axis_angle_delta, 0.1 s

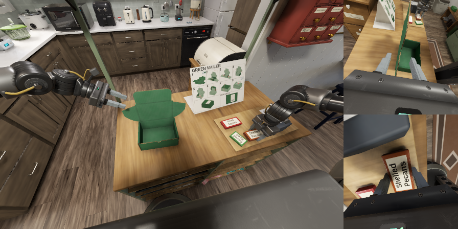R 392 -562 866, 0 -1 -100, -100 -6 0, 56. L 576 126 1084, -3 -82 -58, -100 4 0, 51. Base. Head -11 49. Camera 150 -16 1450, 64 -13 -76, -20 -98 0

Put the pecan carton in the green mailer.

right position: 0.1 0.0 0.4; gripper: 4.9
left position: 0.0 0.0 0.0
base: 0.0 0.0 0.0
head: 0.1 0.0
